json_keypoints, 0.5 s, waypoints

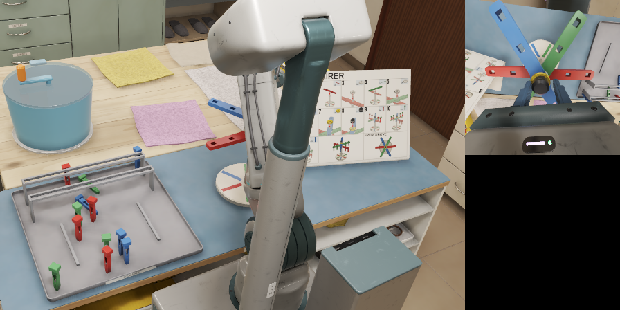R 517 -250 1093, 0 2 -100, -13 99 2, 43. Base. Camera -497 535 1901, 65 -46 -60, -51 -85 10
{"arm": {"points": [517.2, -252.4, 1213.2, 521.0, -281.8, 1092.7, 512.8, -219.2, 1093.7]}, "base": [0.0, 0.0, 0.000]}

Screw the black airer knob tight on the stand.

{"arm": {"points": [517.7, -252.3, 1214.0, 544.5, -265.9, 1093.6, 489.2, -235.3, 1094.4]}}
